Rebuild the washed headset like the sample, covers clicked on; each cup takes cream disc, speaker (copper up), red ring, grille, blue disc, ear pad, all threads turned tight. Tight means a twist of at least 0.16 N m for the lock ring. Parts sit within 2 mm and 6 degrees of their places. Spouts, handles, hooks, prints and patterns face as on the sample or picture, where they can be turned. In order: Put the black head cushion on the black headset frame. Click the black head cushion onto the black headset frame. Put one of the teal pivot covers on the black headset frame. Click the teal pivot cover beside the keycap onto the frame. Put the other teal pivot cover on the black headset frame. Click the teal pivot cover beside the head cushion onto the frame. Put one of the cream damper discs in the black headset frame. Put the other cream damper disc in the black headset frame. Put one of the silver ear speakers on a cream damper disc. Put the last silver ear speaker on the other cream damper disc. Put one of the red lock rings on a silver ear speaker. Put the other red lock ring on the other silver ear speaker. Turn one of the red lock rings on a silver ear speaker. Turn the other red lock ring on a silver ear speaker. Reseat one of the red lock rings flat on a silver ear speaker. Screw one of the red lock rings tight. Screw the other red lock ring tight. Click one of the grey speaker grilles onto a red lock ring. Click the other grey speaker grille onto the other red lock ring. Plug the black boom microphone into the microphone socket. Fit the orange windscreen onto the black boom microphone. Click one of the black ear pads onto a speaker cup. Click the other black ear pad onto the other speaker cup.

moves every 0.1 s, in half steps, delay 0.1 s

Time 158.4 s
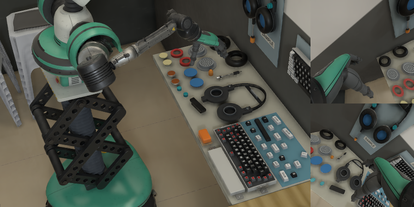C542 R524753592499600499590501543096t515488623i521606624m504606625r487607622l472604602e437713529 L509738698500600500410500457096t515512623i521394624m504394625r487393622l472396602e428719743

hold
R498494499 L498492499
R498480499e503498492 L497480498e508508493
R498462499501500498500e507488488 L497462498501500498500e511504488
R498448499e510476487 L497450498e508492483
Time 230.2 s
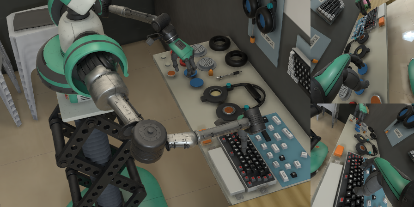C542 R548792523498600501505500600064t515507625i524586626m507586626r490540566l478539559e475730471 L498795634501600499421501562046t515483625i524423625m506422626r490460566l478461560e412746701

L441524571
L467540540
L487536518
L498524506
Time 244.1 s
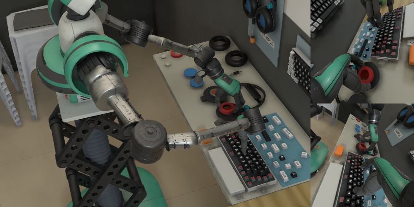C542 R548792523498600500505500600064t515507625i524586626m507586626r490540566l478539559e475730470 L544801578499600499412500547052t516492624i524425625m506426625r490457556l478458551e461758648

L500508500
L499508502
L500510500
L500512500
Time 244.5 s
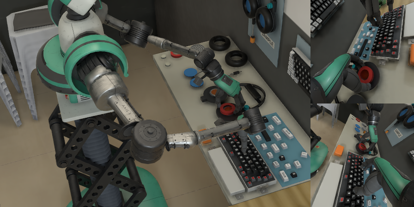C542 R548792523498600500505500600064t515507625i524586626m507586626r490540566l478539559e475730470 L544803577501600499412501547052t516492624i524425625m506426625r490457556l478458551e460759648

L500498500
hold
hold
hold
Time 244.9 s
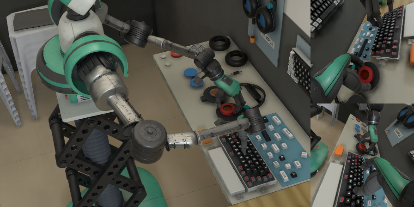C542 R548792523498600500505500600064t515507625i524586626m507586626r490540566l478539559e475730470 L544803577500600499412501547052t516493625i525425625m506426625r490457556l478458551e460759648

Lt500490500m500503500
hold
Lt500495500i499503500m500502500
L499498502t500499500i500501500m500500499
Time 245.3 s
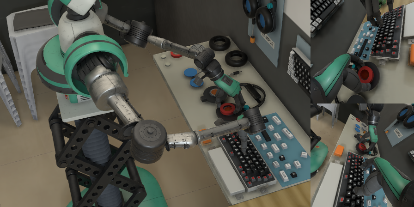C542 R548792523498600500505500600064t515507625i524586626m507586626r490540566l478539559e475730470 L544802577500600499412501547052t516492625i524425625m506426625r490457556l478458551e461759648

Lt500501500i500499500m500499500
L500498500t500502500i500498500m500498500
Lt500502500i500498500m500498500
Lt500503500i500497500m500497500
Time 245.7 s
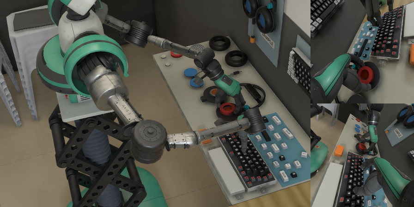C542 R548792523498600500505500600064t515507625i524586626m507586626r490540566l478539559e475730470 L544802577500600499412501547056t516495625i524423625m506424625r490457556l478458551e461759648

Li500495500m500494500r500501502l500501501
Lt500499500i500493500m500492500r500500504l500501504
R500490500 L499490502t500497500i499494500r500501504l500501503
R500474500500498500500 L499472502t500496500r500502506l501501505
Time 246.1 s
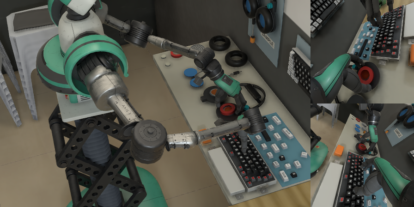C542 R548792523498600500505500600064t515507625i524586626m507586626r490540566l478539559e475730470 L544802577500600499412501547064t516496625i524417625m506417625r490458559l478460553e461759648

R498462516500490500500 L492462517500494500500i499498500m500498500
R494464551500476500500 L478464549500488500500t499499500i500499500r500501505l500500503
R492474584500464500500 L463476582500482500500r500500502l500500502
R489486610498458499500 L453490605499480502500r500500502
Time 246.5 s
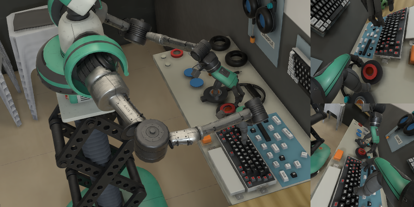C542 R548785529498600501494499600064t515507625i524586626m507586626r490540566l478539559e477731472 L541795584501600499409501542064t515493625i524414625m506414625r490460565l478460558e459759652

R488496622498458499500 L449498614499480502500
R487498626500458500500 L447502616502482501500l501500501
R489498624500458500500 L449500614502480501500e432500584
R488498622500458497500 L449500614502480501500e428492581
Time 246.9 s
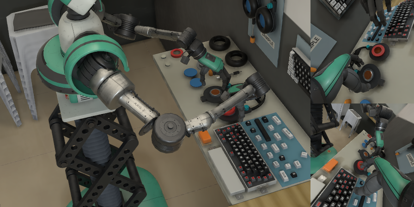C542 R546784554498600500464500593064t515507625i524586626m507586626r490540566l478539559e488739486 L531795607501600499404501529064t515493625i524414625m506414625r490460566l479460559e447763670

R488512612500458497500 L447500616499480502500e422486576
R490536590500456500500 L447500616499480502500l500501500
R492558560500460500500 L447500616502480501500
R497566528501468498500 L447500613502482501500
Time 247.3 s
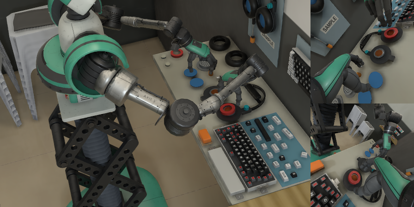C542 R544791577499600499434500575064t515507625i524586626m507586626r490540566l478539559e499744509 L519795634501600499401501512064t515493625i524414625m506414625r490460566l479461559e426759689

R498558506501478498500 L448500611500482500500
R500536497500488500500 L448500611500480500500
R500516497498494499500 L448500611502480501500
L449498614500480503500
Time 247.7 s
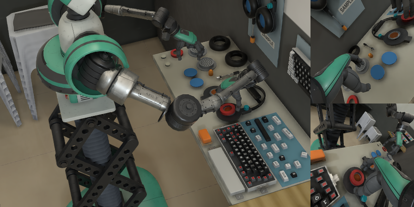C542 R543799577500600499426500567064t515507625i524586626m507586626r490540566l478539559e500746514 L508795658502600499400502499064t515493625i524414625m506414625r490460566l479461559e408748700

L451502611499480502500
L453508605500480500500
L462520584502482501500
L477536550502486501500
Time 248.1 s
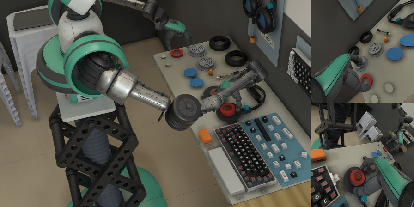C542 R543799577500600499426501567064t515507625i524586626m507586626r490540566l478539559e500746514 L499797679501600499401501485064t515493625i524414625m506414625r490460566l479461559e396732706

L490542520500490500500
L496530505
L499514502500498500500
hold
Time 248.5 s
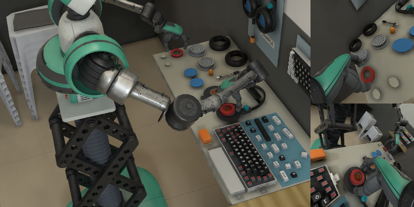C542 R544799577500600499426501567064t515507625i524586626m507586626r490540566l478539559e500746514 L497803682501600499402501480064t515493625i524414625m506414625r490460566l479461559e395733706

hold
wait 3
L503508500
L504518498502498501500e510512497
L501524498e508514496
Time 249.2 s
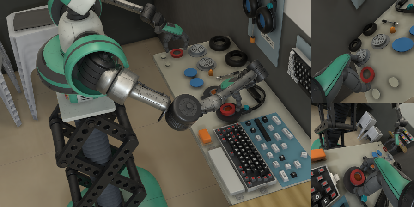C542 R544799577500600499426501567064t515507625i524586626m507586626r490540566l478539559e500746514 L497804682501600499402501480064t515493625i524414625m506414625r490460566l479461559e395734706

L500522500t500498500i500503500m500503500
L498516499t500496500i500505500m500505500
L500506500t500496500i500505500
Lt500496500i500505500m500505500
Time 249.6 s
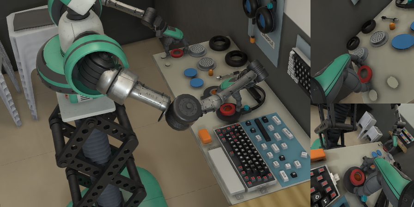C542 R544799577500600499426501567064t515507625i524586626m507586626r490540566l478539559e500746514 L498808682501600500402501479059t515491625i524417625m506418625r490460566l479461559e396737705

Lt500496500i500505500m500505500
Lt500496500i500505500
Lt500501500i500505500m500499500
Lt500497500i500501500m500501500
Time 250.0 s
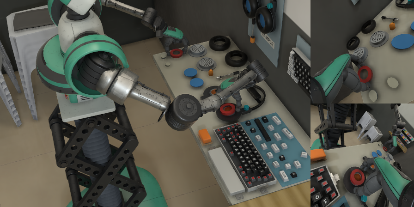C542 R544799577500600499426501567064t515507625i524586626m507586626r490540566l478539559e500746514 L498808682501600500402501479054t515490625i524421626m506421625r490460566l479461559e396737705

Lt500492500i500502500m500503500r500500498l500499499
Lt501489499i499503499m500504499r500500497l501500497
Ll501500497
L500498500i499505499m500505499r500500497l501500497
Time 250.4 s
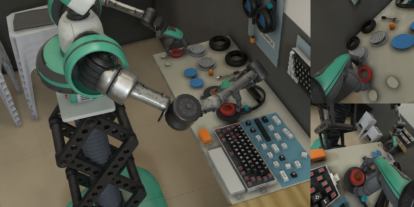C542 R543799577500600499426501567064t515507625i524586626m507586626r490540566l478539559e500746514 L498808682501600500402500479053t515489624i524421625m506421625r490460564l479461557e396737705

R502510501502500501500 L500484500r500500497
R499520502 L502464497500498500500l500500498
R499524502502500501500 L508442483500488500500r500500497l500500498
R498522499t500501500i500499500m500497500 L516434462500480500500
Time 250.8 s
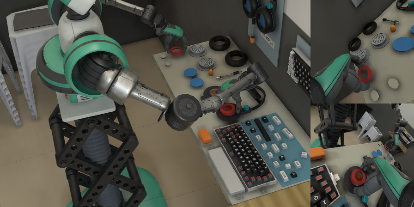C542 R543802578500600500426500567064t515507625i524586626m507586626r490540566l478539559e500746515 L498803681500600500403500478052t515489624i523421625m506422625r491460561l479461555e396735706

R501514498t500503500i500497500m500495500 L532454431500474500500i500505500r500500497l500499498
R501508498m500495500 L545484404500474500500
Rt500503500i500497500m500495500 L553498390500474500500
Rt500503500i500496500m500494500 L555500388500474500500t500491499r499499499l500499499e606592427
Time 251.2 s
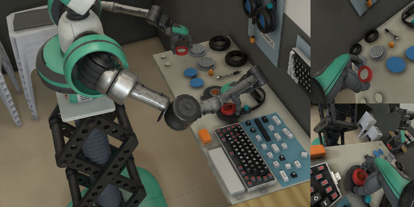C542 R544805577499600500426500567057t515509625i524583626m507580626r490540566l478539559e499747516 L507796663501600499409500458052t515489624i524421625m506422625r491460558l479460552e410753697

Rt500503500i500496500m500494500e504494495 L553500387500474500500
Rt500499500i500495500m500499500 L551500386500474500500
Ri500495499m500500499 L551500386500474500500r500498499l500499499
Ri500495499 L551500386501474498500
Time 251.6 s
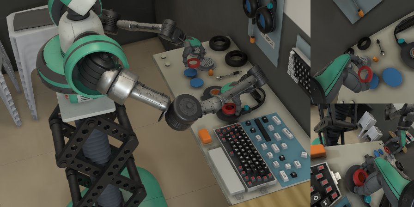C542 R544805577500600500426500567054t515509625i524577626m507578626r490540566l478539559e500747515 L518796640500600499419500442052t515489624i524422625m506422625r490459557l478459551e432766679

Rt500499500i500498500 L552500389501474498500
Rt500505500m500497500 L552500389500476500500e585500391
Rt500510499i500497500m500495499r500500497l501500498 L552500389500476500500e578488391
L547500395500476500500e565482391
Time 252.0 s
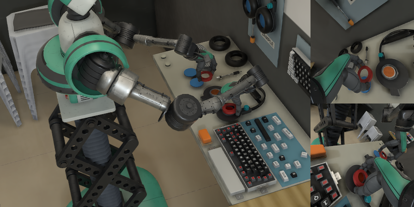C542 R544805577499600500426500567053t515509625i524577626m506577625r490540566l478539559e500747515 L527796619500600500429500429052t515489624i524422625m506422625r490458556l478458551e446768661

Rt501509499i499495499m500494499r500500497l501501497 L534514423498480499500e541486416
Ri499494499r500500497 L519526455500484497500e523488453
Rl501500498 L508526483500490497500e512490484
Rr500500497l500500498 L502516497e507492500
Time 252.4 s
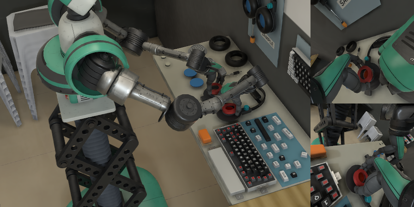C542 R544805577499600500426500567051t515510624i524576625m506576625r490541562l479540556e500747515 L533800605501600500440501420052t515489624i524422625m506422625r490458556l478458551e456765644

Le504496505
Rt500509500r500501497l500500498
hold
Rr500501498l500501498
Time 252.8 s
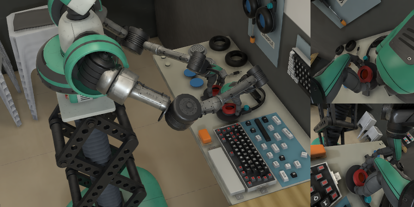C542 R544805577499600500426500567051t515510624i524575625m506576625r490541559l479540554e500747515 L534801605501600500441500420052t515489624i524422625m506422625r490458556l478458551e457764644

hold
hold
Rr500501499l500501499 L500502500499498502500
L502506501
L503508502
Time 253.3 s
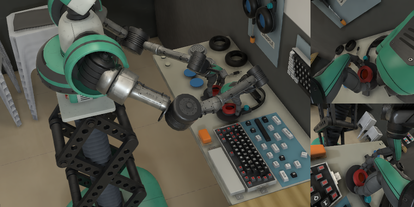C542 R544805577499600500426500567051t515510624i524575625m506576625r490542557l478541552e500747515 L534801605500600499441500419052t515489624i524422625m506422625r490458556l478458551e457764644

L502508501
L500510500
L500510500
L500510500
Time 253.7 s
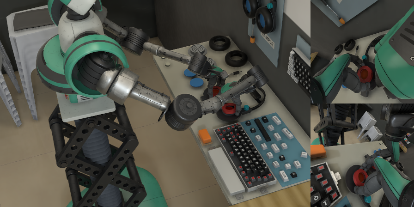C542 R544805577499600500426500567051t515510624i524575625m506576625r490542557l478542551e500747515 L534803605500600499441500419052t515489624i524422625m506422625r490458556l478458551e456764643

L500500500
hold
hold
hold
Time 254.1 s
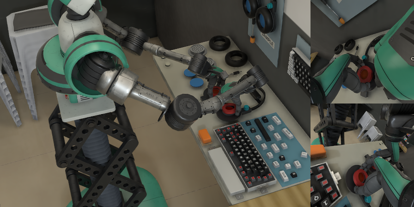C542 R544805577499600500426500567051t515510624i524575625m506576625r490542557l478542551e500747515 L534803605500600499441500419052t515489624i524422625m506422625r490458556l478458551e456764643

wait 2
R500500500500504500500 L500500500500504500500
R500502500500524500500t499515499i499493499m500492498 L498500499499524502500t501484499i499507499m500507499l500500501
R500502500500550500500t500523497i499489498m500489497 L498502499499550502500t501477497i499511498m500510497
R501502498500578500500m500488497 L498502499499578502500t501477497m500511497
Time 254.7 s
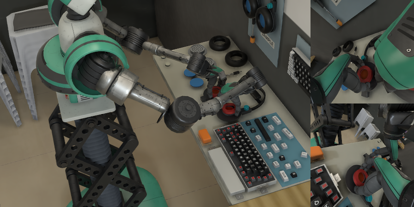C542 R544805577499600500439500579049t514511624i524575625m507576625r490542557l478542551e498748511 L534803605500600499428499430051t515488624i524422625m506422625r490458556l478458551e455765648

R500502497500598500500t502523497i499488498m499487497r500501499 L498502499500598500500t501476496i499512498m500512497r500499500e476494592
R500502497502608501500 L498502499500608500500l500500499
R501502498503610500500 L496502499499610502500r500499499
R500502500503608500500e454504442 L497502500499608502500
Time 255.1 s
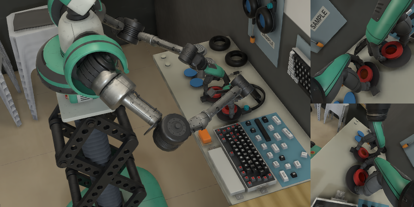C542 R543805577499600500498500600048t514512624i524575625m506576625r490543556l478542551e490750497 L534803604499600500401499487050t516488624i524422625m506423625r490457556l478458551e451763662

R499502502502604501500e445536473 L499502502499606502500
R500502500500604500500e443562499 L499502502499604502500
R501502498500604500500 L500502503499604502500
R501502498500604500500 L500502503499604502500
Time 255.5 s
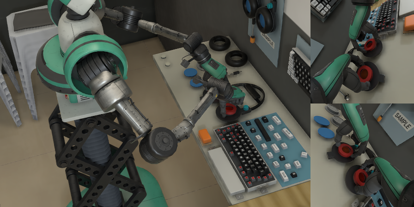C542 R543805577499600501573500568048t514512624i524575625m506576625r490543556l478542551e478759491 L533803604499600501425498566050t516488624i524422625m506423625r490457556l478458551e452754675

R501502498500606500500 L502502501498604503500
R501502498497604500500 L502502501498602503500
R500502500497592500500 L502502501499590502500
R500502500497576500500 L500502500499576502500
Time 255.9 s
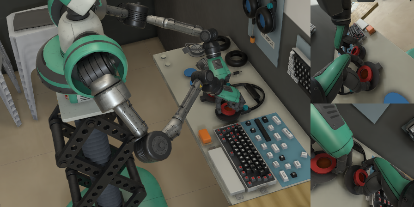C542 R543805577500600501599500511048t515512624i524575625m506575625r490543556l478542551e474767500 L533803604499600501478499598050t516488624i524422625m506423625r490457556l478458551e458750670

R500502500497564500500 L500502500499564502500t499477497
R500502500499554502500 L500502500499556502500
R499502502499534502500 L500502500500536500500
hold
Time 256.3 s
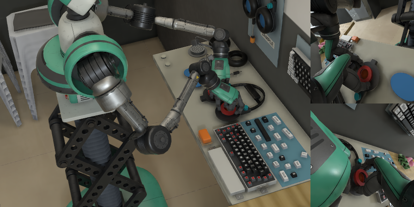C542 R543805578501600501594500467048t515512624i524575625m506575625r490543556l478542551e474773515 L533803604500600501523499597051t516488624i525422625m506423625r490457556l478458551e467746658

hold
R500502500499500502500
hold
Rt502518498i498490498m500490497 Lt500481497i498509499m500509498
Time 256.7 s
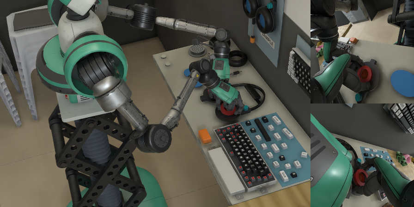C542 R543805578500600500594500466048t515512624i524575625m506575625r490543556l478542551e474773515 L533803604500600501524499597050t515488624i525422625m506423625r490457556l478458551e467746658

Rt501507500i499496500m500496499 L500500500t500493500i499504500m500503500
Rt500499500i500501500m500501500 L500498500500500500500t500501500i500499500m500499500
R500500500500496500500t499499500 L500496500501496498500t500501500m500499500
R500498500500490500500t499499500i500502500m500502500 L499496502500490500500t500501500i500498500m500498500
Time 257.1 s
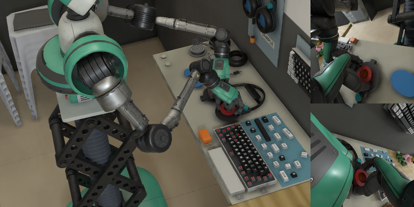C542 R543805578500600500594500466052t515509624i524576626m506576625r490543556l478542551e474773515 L533803604500600501524499597054t515490625i524421625m506421625r490457556l478458551e467746658

R500498500500474500500t500499500i500502500m500503500 L499496502500474500500t500502500i500498500m500498500
R500498500500458500500t500496500i500506500m500507500r500499501l500500501 L500498500500458500500t500505500i500494500m500494500r500501501l500500501
R498496499500430500500t500496500i500509500m500510500r500498504 L500498500501430498500t500504500r500502504l501502504e459518557
R498496499501406498500t500498500m501508500l501498505 L498498499501406498500t500501500l500501503
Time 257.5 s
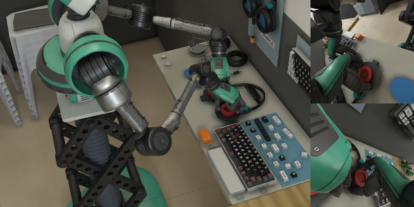C542 R543805578500600500599500489059t515506624i524580625m506581625r490542556l478542552e474772511 L534803605500600502501498600061t515493625i524417625m506417625r490457556l478458551e464748663

R498496499501396498500t500501500m501503500r500499506l501499503 L497498500498396499500t500499500i499499500r500502506l500501504e445526556
R497498500501396498500t500503500r500499505l500499502 L497500500498396499500m500499500r500500504l500500502
R499496502501396498500m500499500r500499504l501498503 L500500500498396499500t500499500r500500504l501500502
R500498500500396500500 L501500498498396499500r500500502l501500502
